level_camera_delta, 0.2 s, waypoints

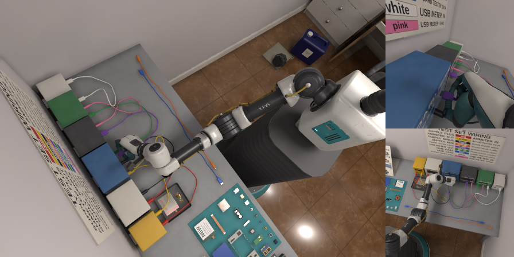R -108 1034 202, -36 91 -22, -61 -6 79, 7, tips 17 31 107, 18 62 108, 7 45 63, -10 43 55, -22 42 51. Base. Camera 1118, 18 94 30, 98 -18 0

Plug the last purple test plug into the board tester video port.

R499500500500499499493t502517490i504482489m500500500r499500500l500500500 B500500500
